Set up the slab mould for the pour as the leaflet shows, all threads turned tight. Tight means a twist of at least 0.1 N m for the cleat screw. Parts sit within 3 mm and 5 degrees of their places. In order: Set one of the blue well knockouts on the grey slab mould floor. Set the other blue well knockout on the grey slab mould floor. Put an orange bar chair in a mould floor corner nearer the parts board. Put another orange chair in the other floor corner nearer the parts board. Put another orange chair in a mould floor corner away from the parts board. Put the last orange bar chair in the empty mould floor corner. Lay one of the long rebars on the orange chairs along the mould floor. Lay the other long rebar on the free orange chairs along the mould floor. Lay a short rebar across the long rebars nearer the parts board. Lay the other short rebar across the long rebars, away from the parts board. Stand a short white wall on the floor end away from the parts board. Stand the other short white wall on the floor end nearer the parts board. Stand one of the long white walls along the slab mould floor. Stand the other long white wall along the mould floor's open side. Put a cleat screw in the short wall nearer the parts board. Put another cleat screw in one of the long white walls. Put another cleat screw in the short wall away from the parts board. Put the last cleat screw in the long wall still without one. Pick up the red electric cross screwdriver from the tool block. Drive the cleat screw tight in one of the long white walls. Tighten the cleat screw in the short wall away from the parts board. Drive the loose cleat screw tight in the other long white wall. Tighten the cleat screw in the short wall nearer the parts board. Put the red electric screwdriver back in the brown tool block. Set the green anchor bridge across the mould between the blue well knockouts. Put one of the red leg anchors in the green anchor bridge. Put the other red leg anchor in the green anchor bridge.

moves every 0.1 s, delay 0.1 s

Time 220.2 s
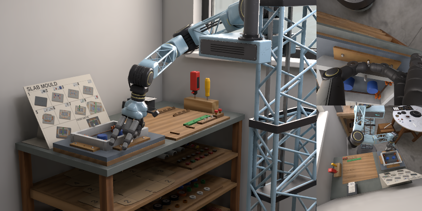C513 R472657755485599507458500409004t500484655i530616664m500512658r470616664e534561850

Rt500497502m500502502
Rt500496502m500503502
Rt500496503i500499501m500504503
Rt500495503
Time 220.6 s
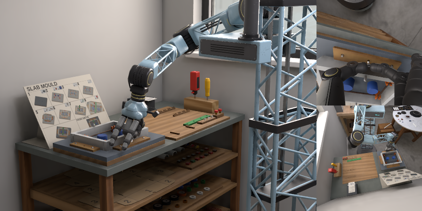C513 R472657755485599507458500409005t500484654i530617664m500512657r470616664e535561850

Rt500495504m500501501
Ri500501500
Rt500497504
Rt500500501i500502499m500501499r500502499
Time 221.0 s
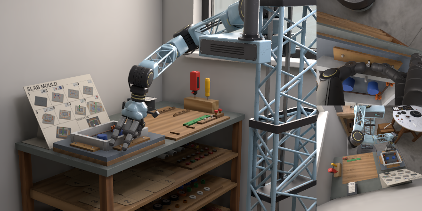C513 R472658755485599507457500409012t500479656i530617664m500515660r470616664e535561850

Rt500501500m500501500
Rt500502500r500501499
Rt500502499
R500494500i500500501
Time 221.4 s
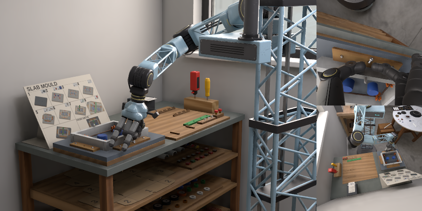C513 R472659755485599507458500409013t500480657i530618663m500516659r470617663e535562850

R500480500500499500500
R500472500499495499500i500502498m500501500r500503498e498482505
R500474499499488497500t500500501i500504497r500504497e497478506
R501484500499484495500i500505495r500505496e496480504
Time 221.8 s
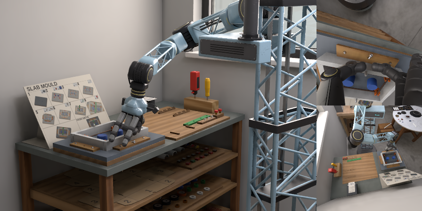C513 R472652755485599507460500408012t500481657i530618663m500516660r470618662e534557851

R499492500499481495500i500505496r500504497e494481502
R499498499499481495500i500505496m500501500r500503497e494486500
R500499500499480495500r500502498
R500500500499480494500i500504496e492485498
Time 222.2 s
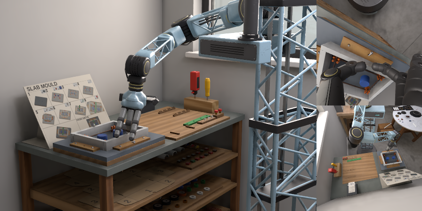C513 R472648755491600502484501401013t500480658i530620661m500517660r470624657e532550852

R500500500499481494500
R500500499499481495500i500504497r500503497e493491497
R500500499499481495500
R500499500499480495500e492491496
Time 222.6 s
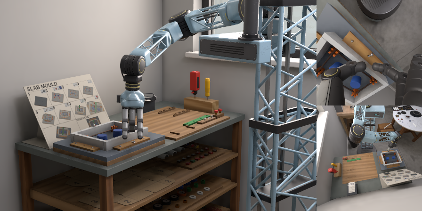C513 R473648755499600499516499401014t500480658i530622659m500517660r470620661e528543851

R500499500499481495500r500503497
R500500499500481495500e490492494
R500500498501481495500r500503497
R500500499502480495500r500503497e485493489
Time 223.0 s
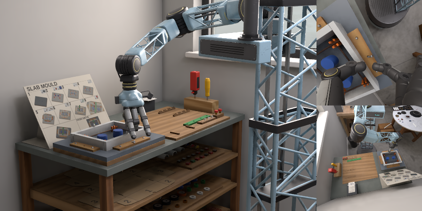C513 R473648755506600499539497408014t500480658i530625656m500517660r470619662e525540850

R500500499503480495500r500506494
R501500498503481496500
R500500498504481496500e483492486
R500500498504481496500
